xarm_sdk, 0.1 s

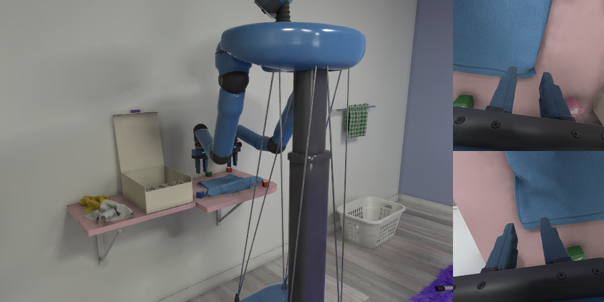R 565 -133 85, 0 0 -100, -3 100 0, 34. L 559 85 85, 0 0 -100, 2 100 0, 34. Base. Camera -892 1002 556, 78 -59 -21, -60 -80 -1
right.set_servo_cartesian([565.2, -132.7, 84.7, -179.8, 0.1, -178.3])
right.set_gripper_position(311)
left.set_servo_cartesian([558.5, 84.7, 85.2, 179.9, 0.2, 178.6])
left.set_gripper_position(306)
base.move(0.0, 0.0, 0.0)

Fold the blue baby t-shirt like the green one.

right.set_servo_cartesian([574.7, -128.4, 85.8, -179.8, 0.0, -179.8])
left.set_servo_cartesian([568.3, 81.0, 85.3, 179.9, 0.2, 180.1])
left.set_gripper_position(334)
base.move(0.2, 0.1, 0.0)
